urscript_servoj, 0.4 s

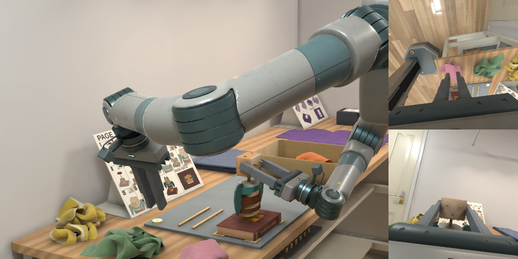R joints 30 25 -101 103 -83 -97 -76, 502 -69 213, 94 2 34, 2 -100 0, 72. L joints 41 72 -50 108 95 -76 120, 499 393 230, 1 -39 -92, 100 3 0, 20. Torso joints 883. Base. Camera -331 1461 680, 55 -81 -20, -83 -55 -3
servoj([0.5168, 0.4404, -1.7629, 1.7943, -1.4566, -1.6973, -1.3255]) # right
rq_move(112) # right
servoj([0.7208, 1.2514, -0.8711, 1.8774, 1.6539, -1.3186, 2.0889]) # left
rq_move(215) # left
set_torso([0.883])
set_base([0.000, 0.000, 0.0000])

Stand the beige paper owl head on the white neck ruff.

servoj([0.5133, 0.4330, -1.7699, 1.7650, -1.4497, -1.7043, -1.2926]) # right
rq_move(132) # right
set_base([0.000, 0.000, 0.0002])
